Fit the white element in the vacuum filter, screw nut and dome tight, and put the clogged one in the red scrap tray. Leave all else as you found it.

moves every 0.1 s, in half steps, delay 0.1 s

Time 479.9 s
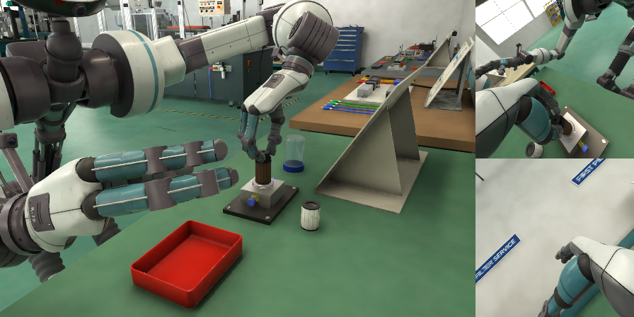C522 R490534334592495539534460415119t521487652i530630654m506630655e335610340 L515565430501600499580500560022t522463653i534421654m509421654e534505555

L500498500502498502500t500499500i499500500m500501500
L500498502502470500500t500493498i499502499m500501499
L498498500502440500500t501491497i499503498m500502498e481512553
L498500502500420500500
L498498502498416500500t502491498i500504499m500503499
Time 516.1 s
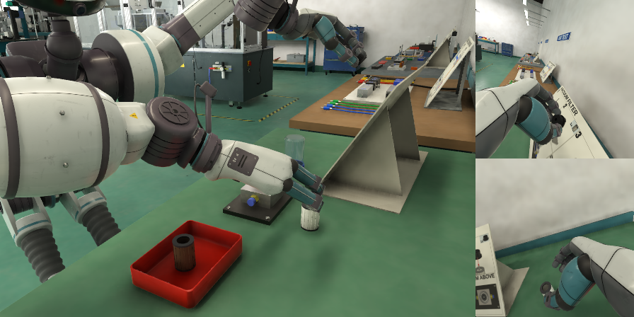C522 R526571394554564555572500430060t521518653i530598655m505598655e386519316 L568521463571566476456516412015t522461653i534424655m509427654e513468560

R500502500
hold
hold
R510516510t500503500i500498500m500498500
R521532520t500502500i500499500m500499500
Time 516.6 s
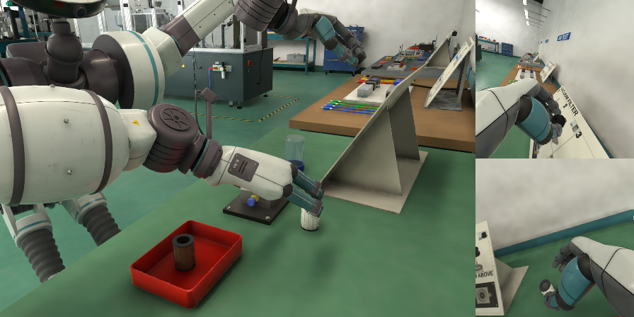C522 R526573394554564554571500430060t521518653i530598655m505598655e387521316 L568521463571567476456516412015t521461653i534424655m509427654e513469561

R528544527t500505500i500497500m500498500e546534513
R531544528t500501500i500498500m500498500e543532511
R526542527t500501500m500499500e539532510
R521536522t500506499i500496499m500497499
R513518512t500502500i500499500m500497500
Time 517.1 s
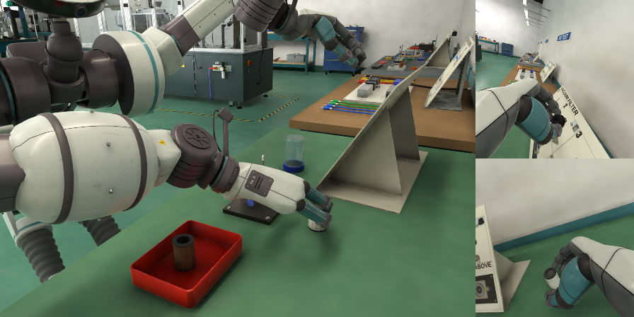C522 R532583400553564555572500430053t522521653i530596655m506595655e397529318 L568521463571567477456516412015t521461653i534424655m509427654e513469560

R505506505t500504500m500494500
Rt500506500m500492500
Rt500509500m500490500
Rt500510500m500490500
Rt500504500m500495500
